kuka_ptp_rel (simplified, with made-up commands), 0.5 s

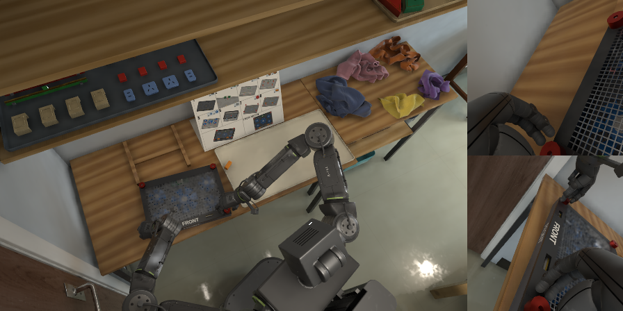R joints 111 38 -128 126 55 -32 53, 424 -51 54, 0 -1 -100, 59 81 -1, 36, tips 12 15 104, 20 63 105, 5 64 106, -8 34 55, -18 32 50. L joints 102 43 -119 104 56 -73 107, 565 224 54, 0 -2 -100, -83 -56 2, 35, tips 13 -16 104, 20 -63 106, 6 -63 106, -8 -34 55, -18 -33 49. Torso joints 604. Base. Camera 126 281 1362, 31 -35 -88, -70 -71 4

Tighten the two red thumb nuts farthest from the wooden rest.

R: PTP_REL {A1 -1.73, A2 1.27, A3 2.02, A4 -1.37, A5 7.88, A6 0.33, A7 -11.49}
R: GRIP(36.0)
L: PTP_REL {A1 3.92, A2 -3.43, A3 -5.61, A4 -1.31, A5 4.80, A6 0.90, A7 5.64}
L: GRIP(35.1)
